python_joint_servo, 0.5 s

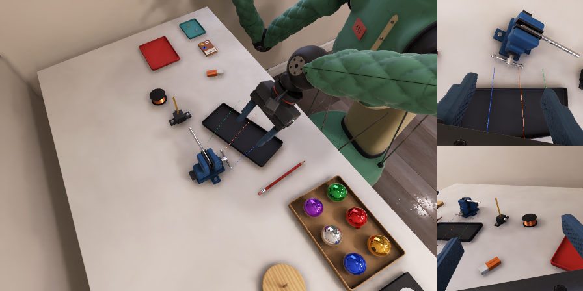R joints 21 30 25 135 -93 81 -13, 595 -343 211, 64 76 -13, 77 -64 3, 110. L joints -27 132 37 136 -98 54 105, 631 225 160, 55 -2 -83, 31 -92 23, 72. Torso joints 470. Camera 788 588 742, -9 -51 -86, -95 29 -7
right.servo_j([0.364, 0.517, 0.438, 2.361, -1.626, 1.415, -0.223])
right.gripper.move(0.110)
left.servo_j([-0.471, 2.310, 0.641, 2.375, -1.719, 0.936, 1.826])
left.gripper.move(0.072)
torso.move(0.470)

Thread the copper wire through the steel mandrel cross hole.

right.servo_j([0.364, 0.518, 0.439, 2.364, -1.626, 1.415, -0.221])
left.servo_j([-0.718, 2.561, 0.785, 2.236, -1.511, 1.107, 2.012])
left.gripper.move(0.034)
